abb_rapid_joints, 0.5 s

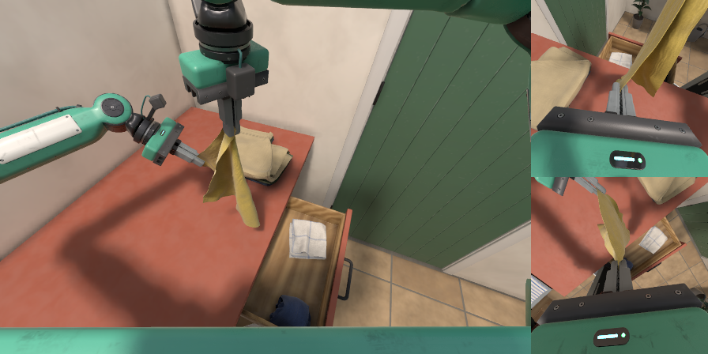R joints 121 14 -89 103 118 -88 53, 442 60 1227, 5 6 -100, 61 -79 -2, 2. L joints 78 60 -80 107 129 -61 -65, 539 173 1055, -8 -79 -61, -99 15 -5, 2. Torso joints 654. Base. Head 0 48. Camera 134 2 1443, 67 0 -75, 0 -100 0
T_ROB_R: MoveAbsJ [120.6,13.5,-88.6,102.5,117.9,-88.2,52.5], vmax, fine, tool0;
T_ROB_R: g_MoveTo 1.8;
T_ROB_L: MoveAbsJ [78.5,60.3,-79.8,107.0,128.5,-60.7,-65.2], vmax, fine, tool0;
T_ROB_L: g_MoveTo 1.8;
Set_torso [654.4];
Set_base [0.0,0.0,0.0];
Set_head [-0.1,48.1];

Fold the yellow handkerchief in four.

T_ROB_R: MoveAbsJ [118.4,17.7,-86.9,109.1,115.7,-87.3,44.8], vmax, fine, tool0;
T_ROB_R: g_MoveTo 0.0;
T_ROB_L: MoveAbsJ [86.5,59.8,-81.0,108.9,120.2,-70.9,-58.2], vmax, fine, tool0;
T_ROB_L: g_MoveTo 0.0;
Set_base [-0.1,-0.1,0.0];
Set_head [-0.2,48.1];
